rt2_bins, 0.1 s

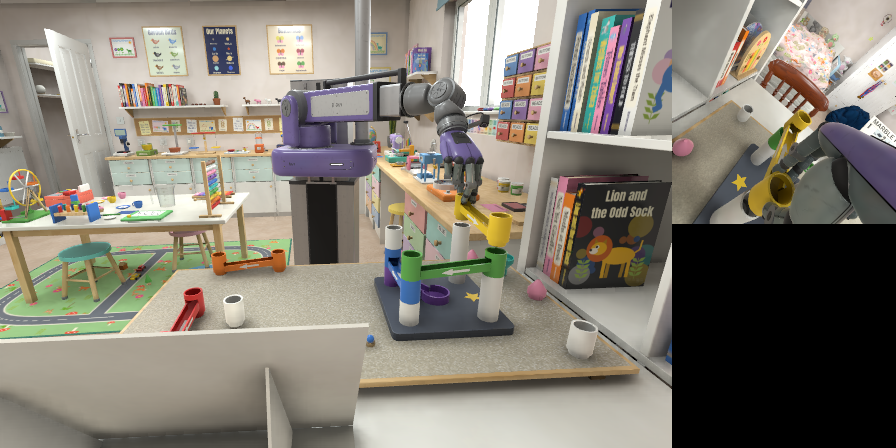R 492 451 245, 1 0 -100, 97 23 1, 28, tips 15 25 122, 24 67 123, 6 68 123, -8 28 65, -17 31 56. Base. Camera 1247 318 415, -94 -18 -30, -18 98 -2

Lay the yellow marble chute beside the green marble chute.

0 128 128 126 128 128 127 220 128 128 128 128 128 128 128 128 128 128 128 128 128 128 128 128 128 128
